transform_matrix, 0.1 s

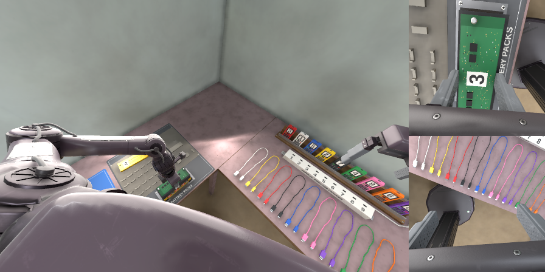R 418 -324 1256, 0 0 -100, 0 -100 0, 110. L 299 254 889, 0 0 -100, -47 -88 0, 49. Base. Head 20 54. Camera 123 25 1609, 54 20 -81, 34 -94 0
right matrix: 1.000 0.000 -0.001 0.418 0.000 -1.000 0.000 -0.324 -0.001 0.000 -1.000 1.256; gripper: 0.110
left matrix: 0.884 -0.468 0.003 0.299 -0.468 -0.884 -0.004 0.254 0.004 0.002 -1.000 0.889; gripper: 0.049
base: 0.000 0.000 0.000
head: 0.351 0.950

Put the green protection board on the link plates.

right matrix: 1.000 0.000 0.000 0.418 0.000 -1.000 0.000 -0.324 0.000 0.000 -1.000 1.256
left matrix: 0.884 -0.468 0.003 0.299 -0.468 -0.884 -0.003 0.254 0.005 0.001 -1.000 0.889; gripper: 0.068
